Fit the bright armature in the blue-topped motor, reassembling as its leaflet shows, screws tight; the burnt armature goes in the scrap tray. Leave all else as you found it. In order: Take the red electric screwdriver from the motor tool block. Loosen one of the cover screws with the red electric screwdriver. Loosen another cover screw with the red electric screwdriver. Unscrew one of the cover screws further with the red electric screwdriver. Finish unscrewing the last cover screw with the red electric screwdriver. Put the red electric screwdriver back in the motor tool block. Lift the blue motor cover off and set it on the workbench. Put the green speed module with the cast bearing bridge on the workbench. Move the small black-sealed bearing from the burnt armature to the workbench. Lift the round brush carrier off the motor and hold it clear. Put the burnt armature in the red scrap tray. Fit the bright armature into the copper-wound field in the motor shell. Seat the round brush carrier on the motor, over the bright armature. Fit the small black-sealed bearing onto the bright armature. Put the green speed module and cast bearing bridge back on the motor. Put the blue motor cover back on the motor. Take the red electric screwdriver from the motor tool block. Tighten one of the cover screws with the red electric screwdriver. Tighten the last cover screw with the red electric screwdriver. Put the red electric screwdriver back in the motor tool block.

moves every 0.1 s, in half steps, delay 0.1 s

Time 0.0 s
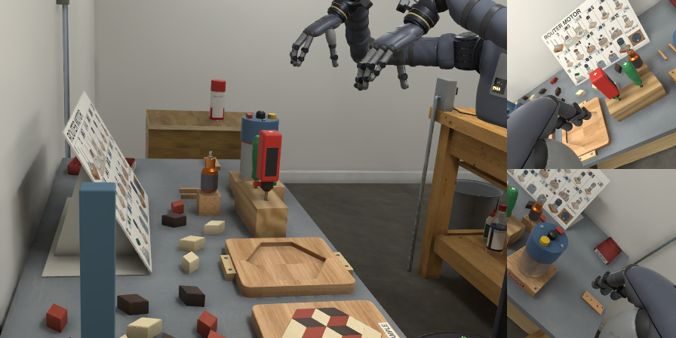C516 R547546671500600500407500464096t515488623i521606624m504606625r487607622l472604602e593541744 L574546580500600500593500536096t515512623i521394624m504394625r487393622l472396602e653523536

hold
B504500500
B513500501
B525500502
B537500503
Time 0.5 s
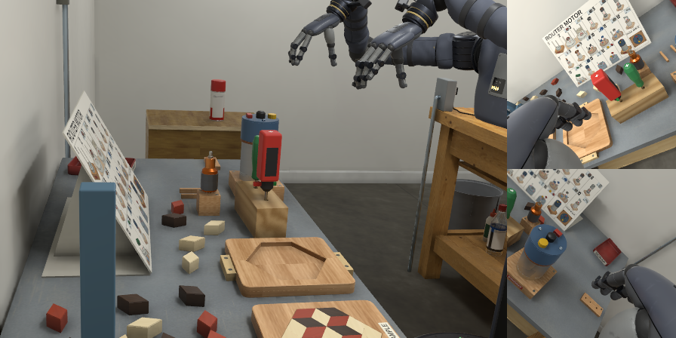C516 R544545670499600500407499464096t515488623i521606624m504606625r487607622l472604602e590541743 L572545579500600500593500536096t515512623i521394624m504394625r487393622l472396602e651523535

B548500504
B555500505
R496502498 B559500506
B560501506
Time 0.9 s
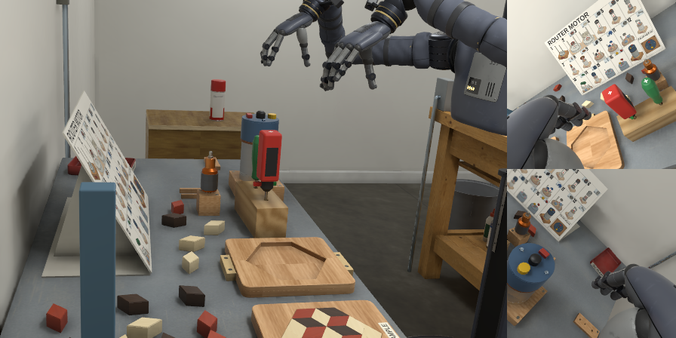C516 R526546661500600500407500463096t515488623i521606624m504606625r487607622l472604602e571541735 L554546570500600500593500537096t515512623i521394624m504394625r487393622l472396602e634523528

B559501506
B555500504
B547500502
B538500503
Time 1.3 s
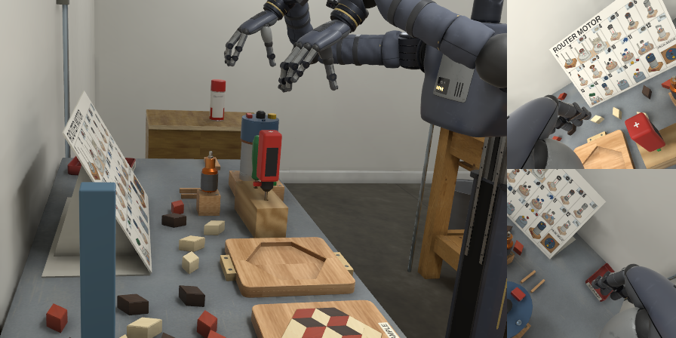C516 R499546647500600500408500461096t515488623i521606624m504606625r487607622l472604602e546541723 L529546557500600500592500539096t515512623i521394624m504394625r487393622l472396602e613523517

B526500503
B513500501
hold
hold
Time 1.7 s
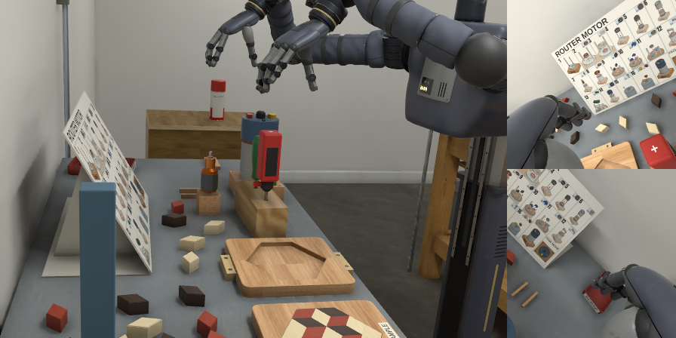C516 R490546643500600500408501461096t515488623i521606624m504606625r487607622l472604602e534541717 L520546552501600500592499539096t515512623i521394624m504394625r487393622l472396602e602523512

hold
hold
hold
hold
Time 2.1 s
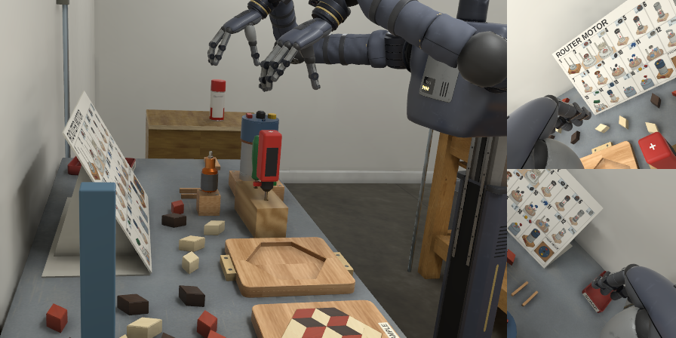C516 R491546643500600500408500461096t515488623i521606624m504606625r487607622l472604602e534541717 L522545553500600500592500539096t515512623i521394624m504394625r487393622l472396602e602523512

hold
hold
hold
hold
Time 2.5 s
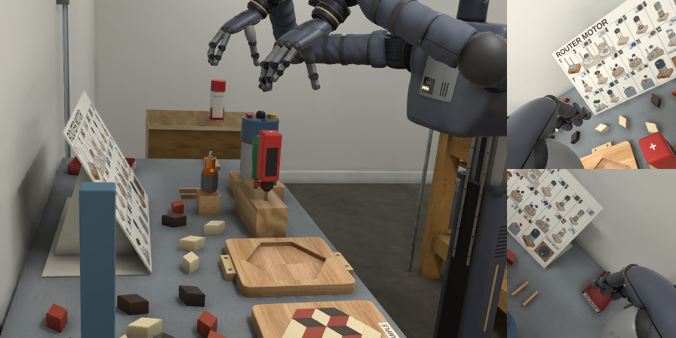C516 R491546643500600500408500461096t515488623i521606624m504606625r487607622l472604602e534541717 L521546553500600500592500539096t515512623i521394624m504394625r487393622l472396602e602523512

hold
Li501500500r500511501l500502501
Li502500500m501500500r500542494l502524507
Li502500500m502500500r502563467l506554496
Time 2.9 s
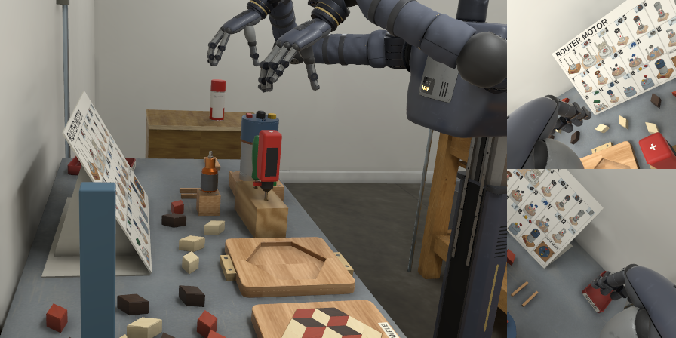C516 R491546643500600500408500461096t515488623i521606624m504606625r487607622l472604602e534541717 L521546553500600500592500539096t515512623i522395624m504394625r487401622l472398603e602523512

Lr503550448l507561468
Ll505538455
Ll501511465
Ll500500486
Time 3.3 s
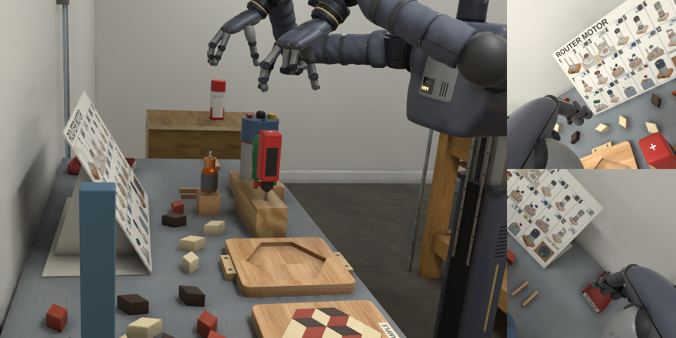C516 R491546643500600500408500461096t515488623i521606624m504606625r487607622l472604602e534541717 L521546553500600500592500539096t515512623i523394624m506394625r490460575l479462576e602523512

Lt500499500i500502501m500501500r500499495l500499494
L504502496500504500500t500491501i500512501m500509500
L508504492500510500500t500489501i500514501m500512500
L514508484500520500500t500485501i501511500m500512500r500500499
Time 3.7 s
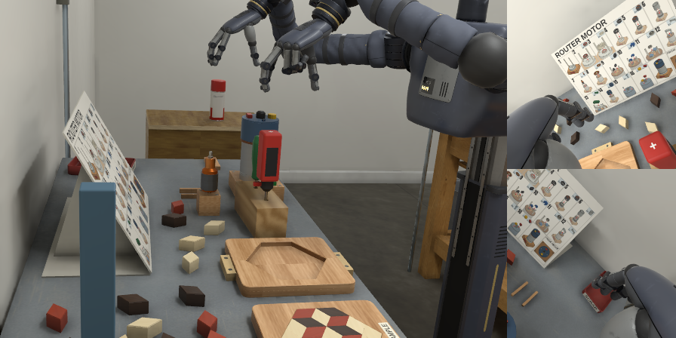C516 R491546643500600500408500461096t515488623i521606624m504606625r487607622l472604602e534541717 L522546553500600500592500538096t515509624i523399626m506397625r490460567l478462560e603524512

L521512476500528500500t500487500i501510499m500512500
L525516471500534500500t500487500i500511500m500512500
L527516471500536500500t500486500i500512500m500512500
L527516471500536500500t500488500i500512500m500512500
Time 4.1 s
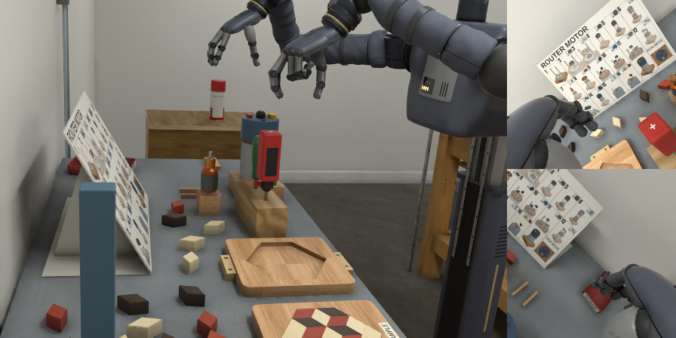C516 R491546643500600500408500461096t515488623i521606624m504606625r487607622l472604602e534541717 L526549547500600500599500516059t515490624i524417625m506415625r490460566l478461560e610527506

L525514473502536500500t500490500i500512500m500512500
L525514473502536500500t500492500i500505500m500507500
L527516471500536500500t500498500i500504500m500505500
L527516471500536500500t500497500m500503500
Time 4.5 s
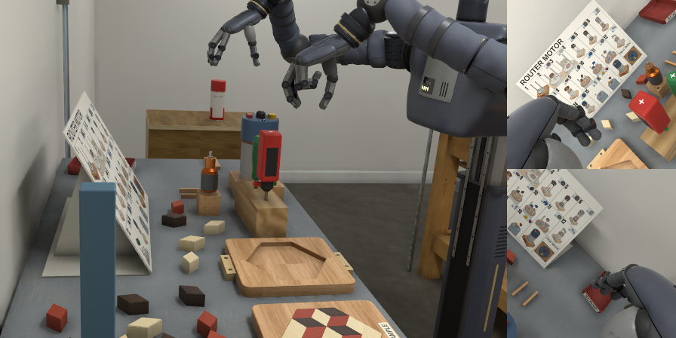C516 R491546643500600500408500461096t515488623i521606624m504606625r487607622l472604602e534541717 L532552541500600500599500488035t515478624i524429625m506428625r490460566l478461560e620532501

L525516471500536500500t500497499i500503499m500503499
L525516471500536500500t501487497i499507498m500506498r500500497l501499498
L527516471500536500500t500496500i500502500m500502500r500500499l500499499e530506491
L527516471500536500500t500493499i499503500m500504500r500500498l500499498
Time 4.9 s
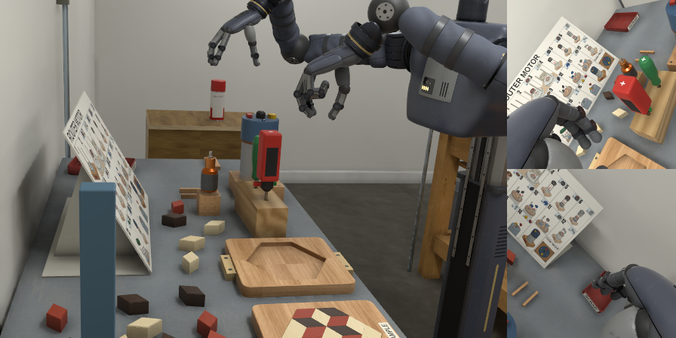C516 R491546643500600500408500461096t515488623i521606624m504606625r487607622l472604602e534541717 L537556535500600500592500461022t516470623i523434624m506433624r490459565l479461559e628536498

L527514471500536500500t499506501i500496501m501497501r500500502l500500501
L525516471500536500500
L525516473500538500500
L525516473500538500500m500499500
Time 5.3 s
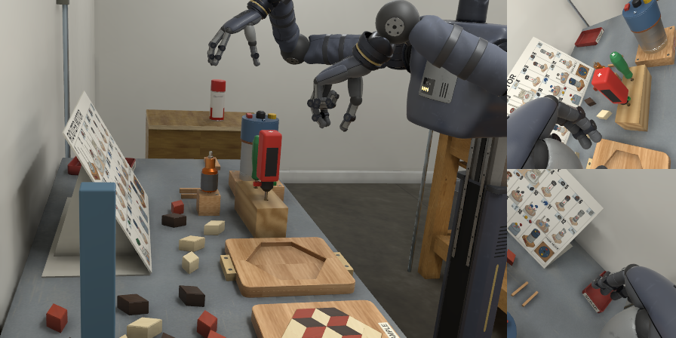C516 R491546643500600500408500461096t515488623i521606624m504606625r487607622l472604602e534541717 L543559528499600500578500438028t515474624i523431625m507431625r490460566l479461559e633538497

L527516471500536498500
L527516471500534498500
L525514473500534500500
L521512476500532500500
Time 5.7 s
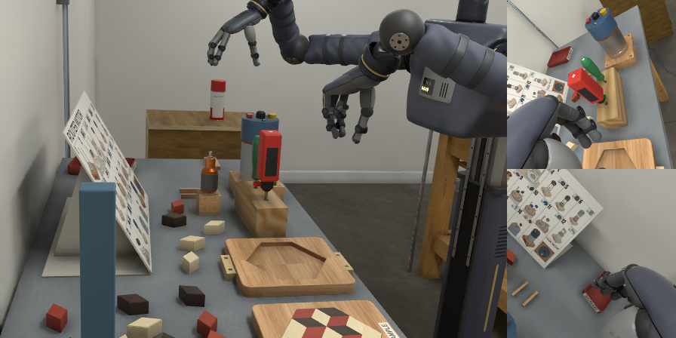C516 R491546643500600500408500461096t515488623i521606624m504606625r487607622l472604602e534541717 L549563522500600500558500419029t515475624i523431625m507431625r490460566l479461559e634540497

L516510480500526500500
L514510484498520500500
L510508488498514498500
L506504494500508498500
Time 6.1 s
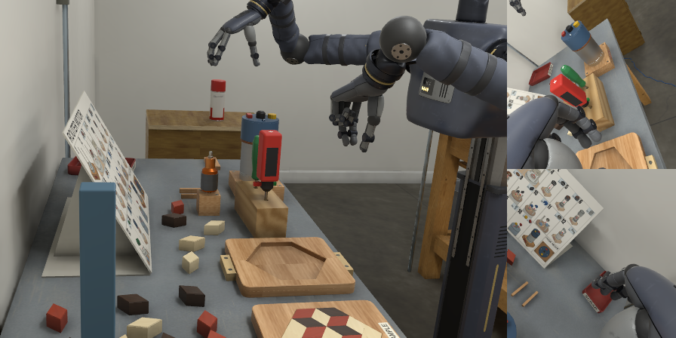C516 R491546643500600500408500461096t515488623i521606624m504606625r487607622l472604602e534541717 L552565518499600500544500410029t515475624i523431625m507431625r490460566l479461559e634541497

hold
hold
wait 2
R502502494496500498500
R506506482492500494500
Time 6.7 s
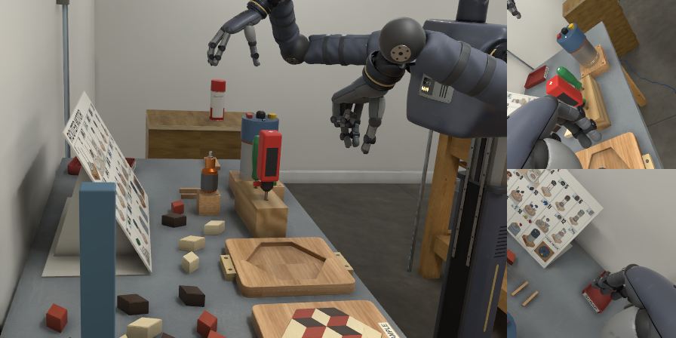C516 R491546643500600500408500461096t515488623i521606624m504606625r487607622l472604602e534541717 L553565517500600500540500408029t515475624i523431625m507431625r490460566l479461559e633541497

R513510470488498490500e498498496
R517512460484498486500e498498496
R523512450478500482500e496504490
R531516441475502475500e494506486
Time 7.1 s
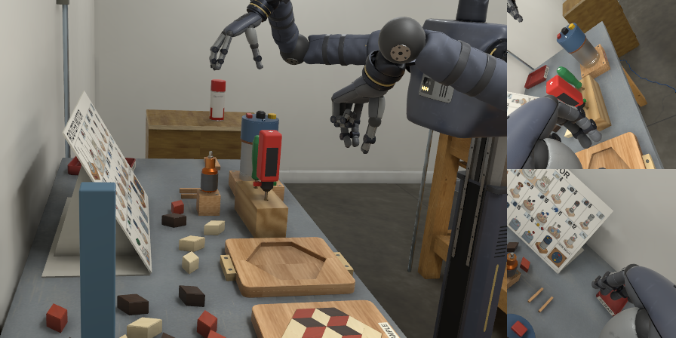C516 R494548637507599491409503460096t515488623i521606624m504606625r487607622l472604602e534542716 L553565517500600500540500408029t515475624i523431625m507431625r490460566l479461559e633541497

R537514433471502469500e494506486
R544512425467502461500e494510484
R552508419465504453500e492512478
R560502415463508447500e493514476
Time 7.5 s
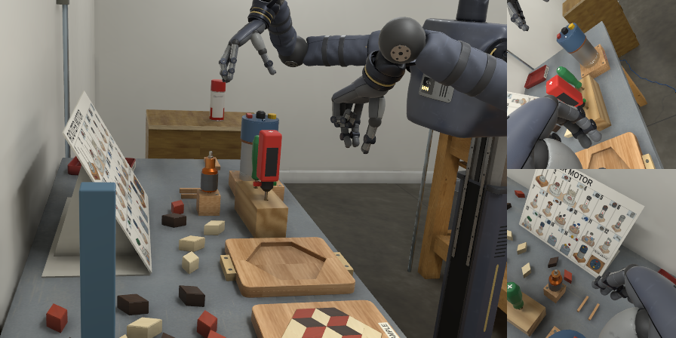C516 R501550624526593473410513459096t515488623i521606624m504606625r487607622l472604602e533543713 L553565517500600500540500409029t515475624i523431625m507431625r490460566l479461559e634541497

R564496413463512439500e493514474
R566488411464514429500e493514472
R564478413466516419500e493512472
R560468417470518411500e495518472
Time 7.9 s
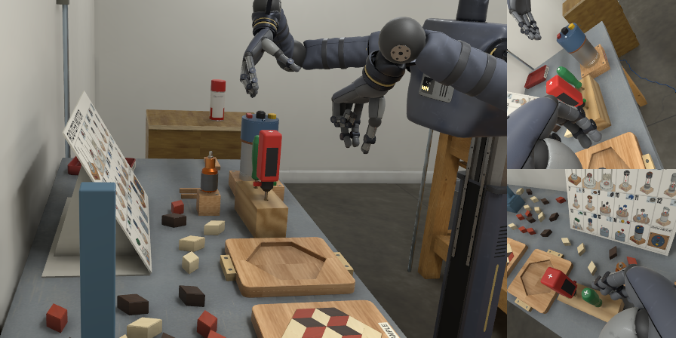C516 R518548601561558446421544458096t515488623i521606624m504606625r487607622l472604602e531546707 L553565517500600500540500409029t515475624i523431625m507431625r490460566l479461559e634541497

R552460421474522403500e495520468
R540456423478522393500e495518466
R526454427485522386500e495516464
R510454428491522380500e497518464
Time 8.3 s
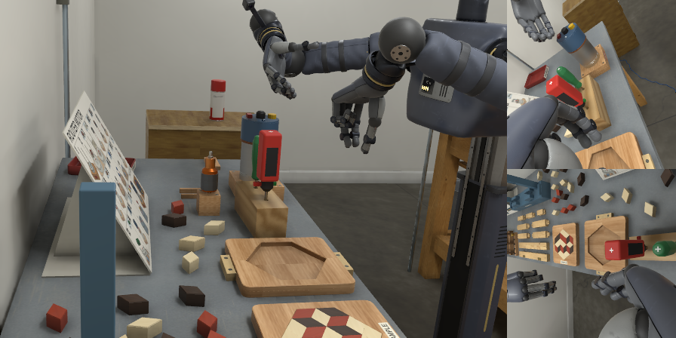C516 R529538582571494429461580455096t515488623i521606624m504606625r487607622l472604602e529550700 L553565517500600500540500409029t515475624i523431625m507431625r490460566l479461559e634541497

R493454432493520378500e497518460
R479452434495518378500e497514458
R467452435495516380500e497512454
R461454435495516384500e497506450
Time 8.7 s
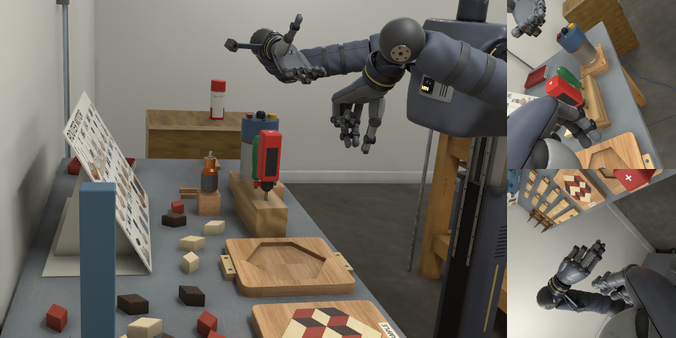C516 R527525567526441423533580450096t515488623i521606624m504606625r487607622l472604602e529553691 L553565517500600500540500409029t515475624i523431625m507431625r490460566l479461559e634541497

R455462437496516388500e499504450
R453478437498514390500e499498446
R455498437502512388500
R465522437508510388500
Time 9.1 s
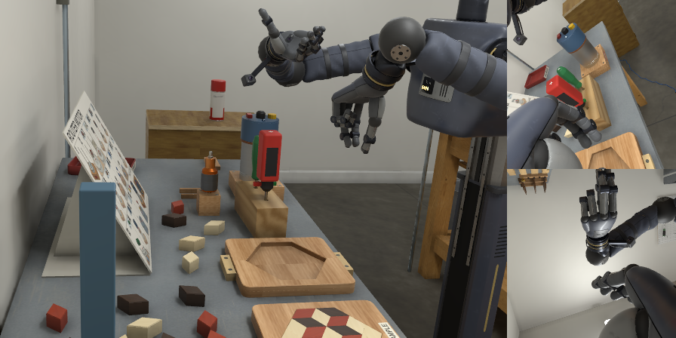C516 R515517553464444425577527442096t515488623i521606624m504606625r487607622l472604602e528554679 L553565517500600500540500409029t515475624i523431625m507431625r490460566l479461559e634541497

R473542439514510388500
R481562442520512388500e505490446
R485574452522518390500e505486448
R483576468524526399500e505482454
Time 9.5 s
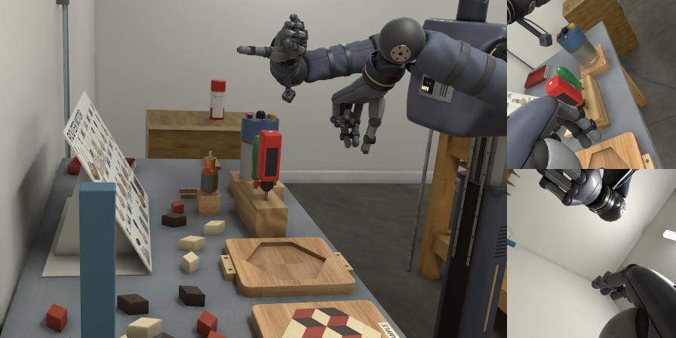C516 R507528539431500427569467435096t515488623i521606624m504606625r487607622l472604602e529552667 L553565517500600500540500409029t515475624i523431625m507431625r490460566l479461559e634541497

R470566487524534411500e505478462
R462558505522540420500e505478468
R460548519518546428500e503474472
R465540527513550434500e503474476
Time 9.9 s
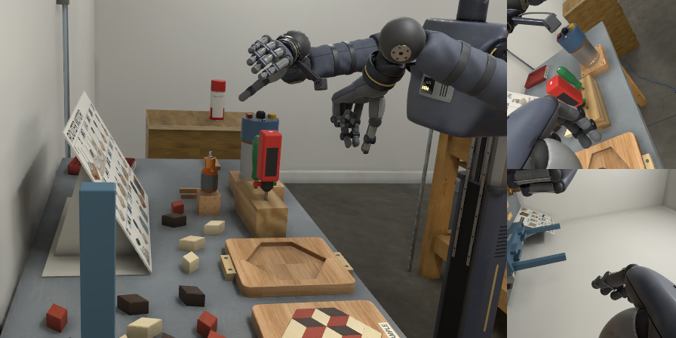C516 R502545535436554445525448419096t515488623i521606624m504606625r487607622l472604602e530548658 L553565517500600500540500409029t515475624i523431625m507431625r490460566l479461559e634541497

R471534531511552440500e505478476
R479530532509550446500e505476476
R483524534509550452500e504474478
R489520536507550458500e504478480
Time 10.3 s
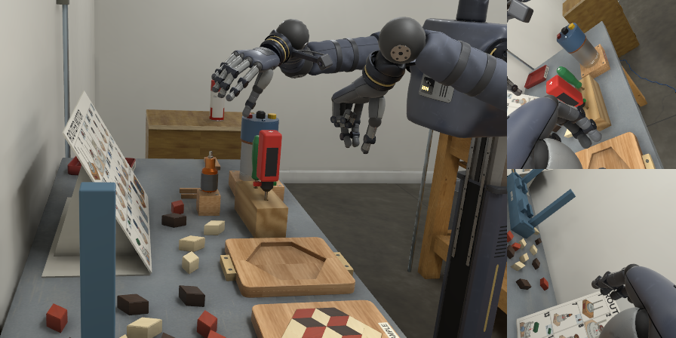C516 R496555542456586473468457415096t515488623i521606624m504606625r487607622l472604602e531543653 L553565517500600500540500409029t515475624i523431625m507431625r490460566l479461559e633541497

R495516536507548464500e504480482
R499514534507544468500e506482482 Le502494498
R501508532507540472500e506486484
R503506530507538476500e506486486
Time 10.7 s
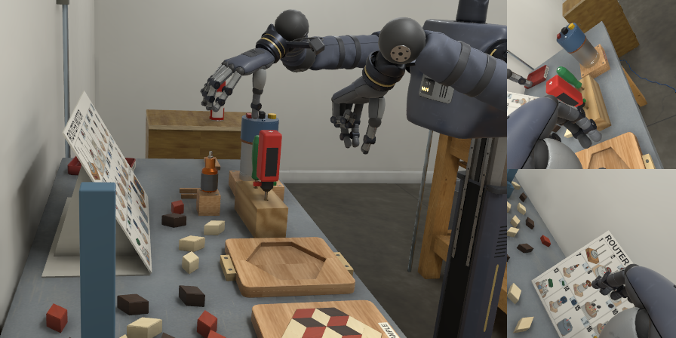C516 R495560551481598491426480436096t515488623i521606624m504606625r487607622l472604602e532539650 L553565517500600500540500408029t515475624i523431625m507431625r490460566l479461559e634541497

R505506526504534482500e504488488
R504504522504528486500e502484490
R504500518504524488500e504490490
R504498514504520490500e504490490 L500498500
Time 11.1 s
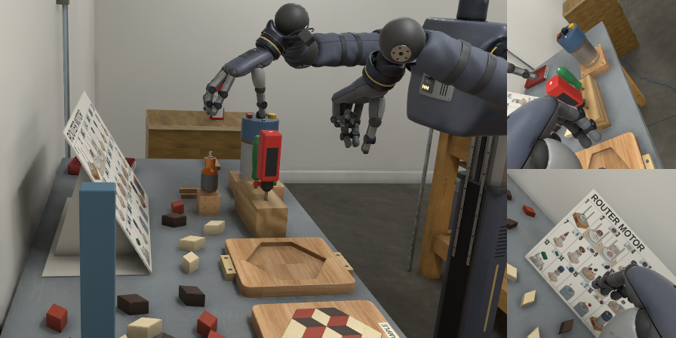C516 R496562558494600498410494457096t515488623i521606624m504606625r487607622l472604602e533536647 L553565517500600500540500409029t515475624i523431625m507431625r490460566l479461559e634540497

R504500512502514492500
R502500508502508496500
hold
hold
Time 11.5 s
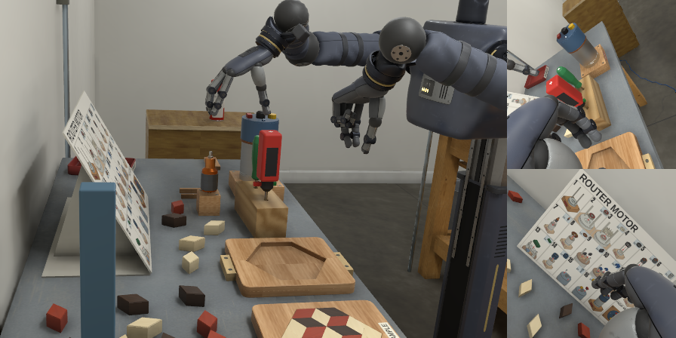C516 R497562560500600499406500467096t515488623i521606624m504606625r487607622l472604602e533535646 L553565517500600500540500408029t515475624i523431625m507431625r490460566l479461559e634541497

R504500502t500501500i500499500m500499500r500499500
R514500504500502500500t500509501i500491501m500491500r500491500l500493504
R528500507500504500500t500512501i500487501m500488500r500488500l500491505
R544500509500504500500t500515501i500486501m500488500r500488500l501491504
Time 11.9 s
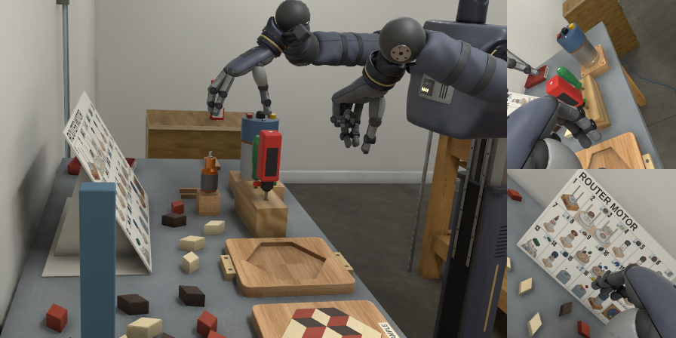C516 R498562561500600500405500468096t515491624i521602625m504604625r488604622l472603603e533535646 L553565517500600500540500409029t515475624i523431625m507431625r490460566l479461559e634541497

R554500511500506500500t500505500i500498500l501495502
R552498511500506500500t500512500i500495500r500493500l500495502
R546498511502506500500t500503500i500498500m500497500r500497500l500496502
R534500509i500496500m500495500r500497500e498490504
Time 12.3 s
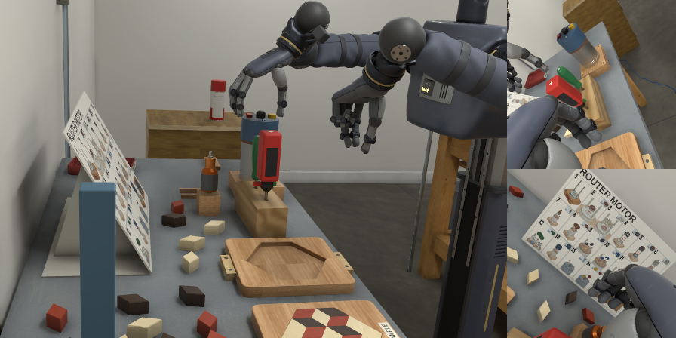C516 R509562563500600500404499472073t515504624i521592626m504592625r488591622l472593608e532537648 L553565517500600500540500409029t515475624i523431625m507431625r490460566l479461559e634541497

R524502505500502498500t500511500i500495500e498486502
R512498502t501525498i500489500m500494500
Rt500497500i500500499m500499500
Ri500504500m500501500
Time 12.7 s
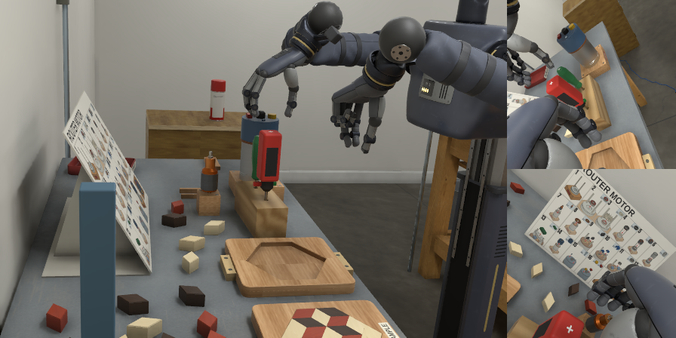C516 R514562564500600500403500474059t515513625i521586626m504587625r488588622l473590609e532535649 L553565517500600500540500409029t515475624i523431625m507431625r490460566l479461559e633541497

hold
hold
R500510498
R500524494
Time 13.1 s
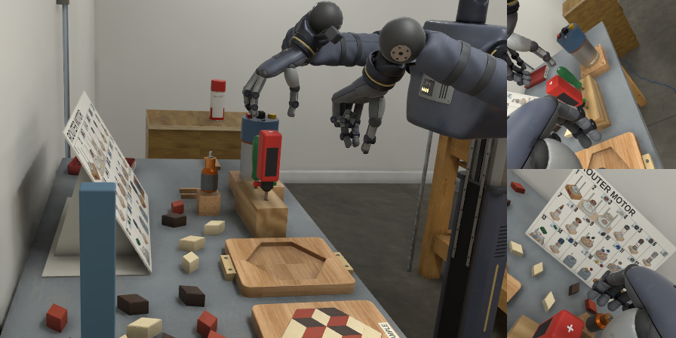C516 R514562564500600500403500474066t515507625i521588626m504587625r488588622l473590609e532535648 L553565517500600500540500408029t515475624i523431625m507431625r490460566l479461559e634541497

R500544492
R500562492
R500574494
R500576498500500502500
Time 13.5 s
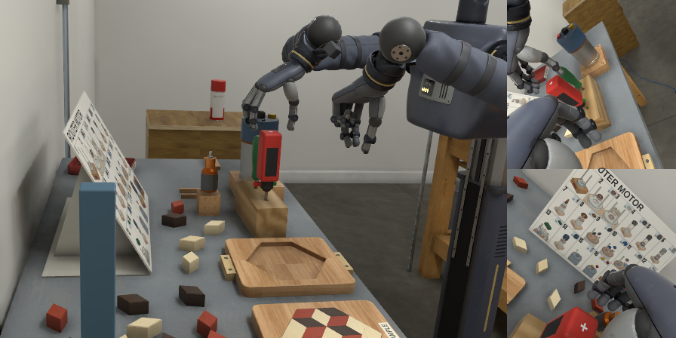C516 R514569563500600500403500474066t515506625i521588626m504587625r488588622l473590609e533540648 L553565517500600500540500409029t515475624i523431625m507431625r490460566l479461559e634541497

R500568502e502532504
R500558502e502526506
R500544500e502520504
R500532500
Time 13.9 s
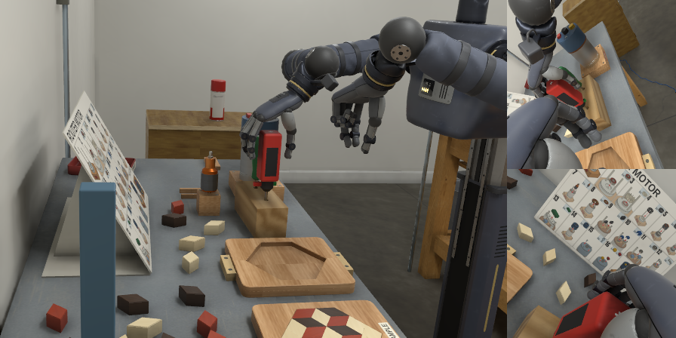C516 R514584562499600500403500474066t515506625i521588626m504587625r488588622l473590609e533548649 L553565517500600500540500409029t515475624i523431625m507431625r490460566l479461559e634541497

R500518500
hold
hold
Rm500499500r500499500
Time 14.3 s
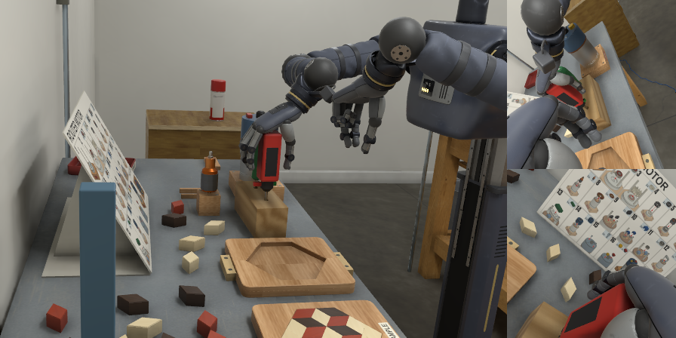C516 R514590562499600500403499474066t515506625i521588626m504587625r488588622l473590609e533550649 L553565517500600500540500409029t515475624i523431625m507431625r490460566l479461559e634541497

Rt500504500i500496500m500495500r500495500l500496500
Rl500496500
Rt500504500i500496500m500495500r500495500l500498500
Rt500504500i500496500m500495500r500495500l499502499
Rt500504500i500496500m500495500r500495500l499503498
